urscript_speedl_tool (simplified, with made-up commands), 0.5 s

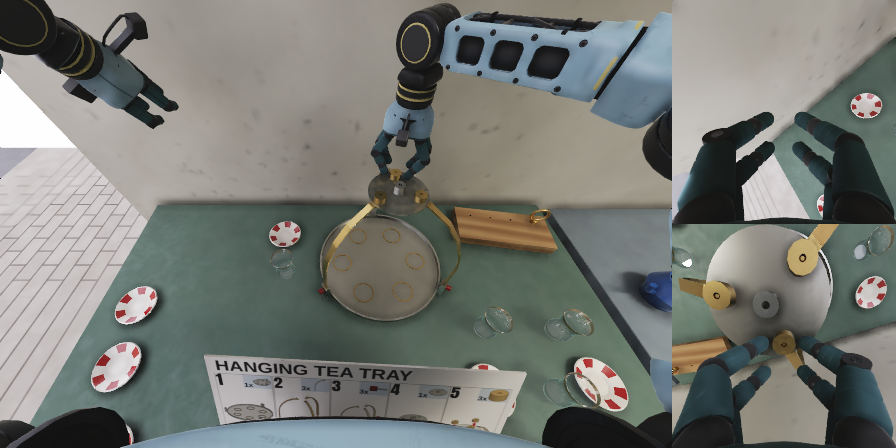R 128 335 412, 0 100 -1, -95 0 32, 30, tips 19 -23 131, 19 23 131, -19 23 131, -19 -23 131. L -326 226 450, 0 77 64, 71 45 -54, 21, tips 19 18 131, 19 -18 131, -19 -18 131, -19 18 131. Base. Head 0 52. Camera 635, 0 79 61, 100 0 0

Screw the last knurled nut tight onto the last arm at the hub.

right: speedl(in_tool([0.012, 0.029, 0.001, 0.02, -0.01, -1.72]), a=5)
right: rq_move(185)
right: set_thumb([0.000, 0.000, 0.000])
right: set_index([0.000, 0.000, 0.000])
right: set_middle([0.000, 0.000, 0.000])
right: set_ring([0.000, 0.000, 0.000])
left: speedl(in_tool([0.000, 0.000, 0.001, 0.00, 0.00, 0.00]), a=5)
left: rq_move(208)
left: set_thumb([0.000, 0.000, 0.000])
left: set_index([0.000, 0.000, 0.000])
left: set_middle([0.000, 0.000, 0.000])
left: set_ring([0.000, 0.000, 0.000])
set_base([0.000, 0.000, 0.000])
set_head([0.00, 0.00])
